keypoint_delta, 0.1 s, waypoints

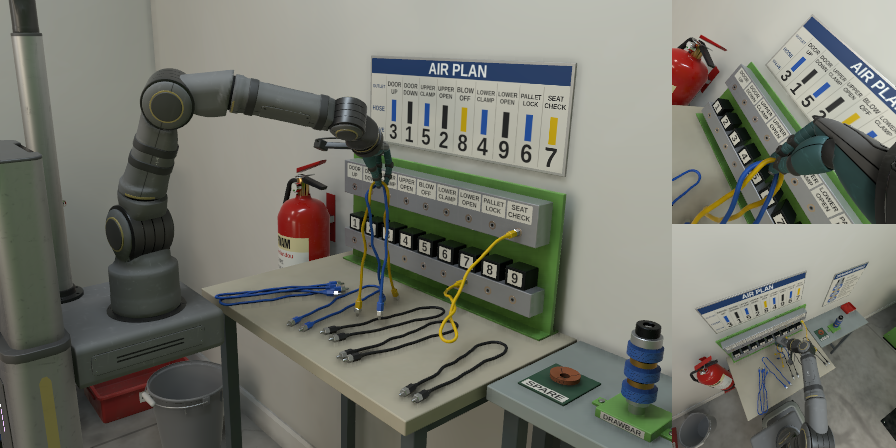R 91 290 1316, 16 95 27, 48 -31 82, 0, tips 13 33 106, 19 44 106, 3 44 106. Base. Camera 1426, 0 28 96, 100 0 0

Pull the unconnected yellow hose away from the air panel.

R504501493474507455475516457t507550466i495469479m502483490 B500501500
